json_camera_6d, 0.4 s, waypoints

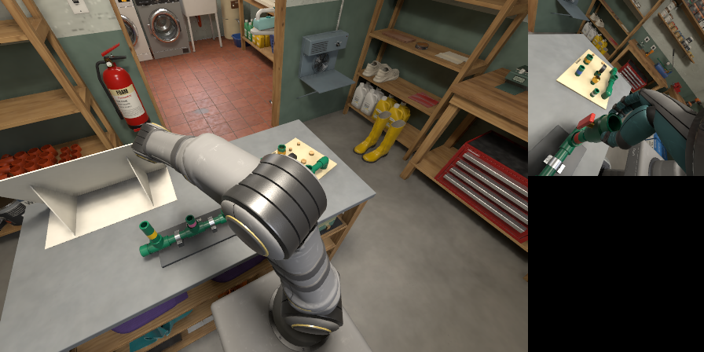R -124 16 611, 0 65 76, 90 -33 29, 27, tips 12 18 104, 20 58 105, 4 58 105. Base. Camera 1511, 0 -66 -75
{"arm": {"position": [-0.124, 0.016, 0.611], "rotation": [-0.436, -0.681, 0.588, 0.900, -0.328, 0.286], "gripper": 0.027, "thumb": [0.012, 0.018, 0.104], "index": [0.020, 0.058, 0.105], "middle": [0.004, 0.058, 0.105]}, "base": [0.000, 0.000, 0.000]}

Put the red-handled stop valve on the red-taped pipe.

{"arm": {"position": [-0.124, 0.018, 0.613], "rotation": [-0.435, -0.680, 0.591, 0.901, -0.327, 0.287], "gripper": 0.012, "thumb": [0.013, 0.037, 0.099], "index": [0.019, 0.048, 0.103], "middle": [0.004, 0.049, 0.102]}, "base": [0.000, 0.000, 0.000]}
